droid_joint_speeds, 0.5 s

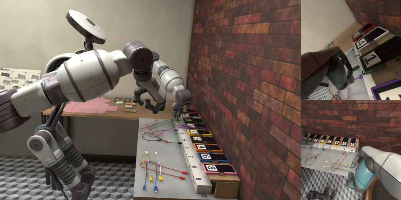R joints 137 100 -86 115 -67 92 -141, 453 -488 417, -34 49 -80, 90 -7 -42, 9, tips 24 37 133, 26 80 135, 8 54 93. L joints 122 29 -118 95 -94 104 -22, 696 203 102, -11 4 -99, 11 -99 -5, 0, tips 24 -48 134, 28 -66 136, 9 -56 79. Torso joints 462. Base. Camera 435 -1366 707, 4 96 -28, 100 -2 6

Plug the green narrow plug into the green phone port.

[0.00, 0.00, 0.00, 0.00, 0.00, 0.00, 0.00, 0.92, 0.000, 0.000, 0.000, 0.000, 0.000, 0.000, 0.000, 0.000, 0.000, 0.00, 0.09, 0.05, 0.05, -0.03, -0.12, -0.08, 1.00, 0.000, 0.000, 0.000, 0.000, 0.000, 0.000, 0.000, 0.000, 0.000, 0.000, 0.000, 0.000, 0.000]
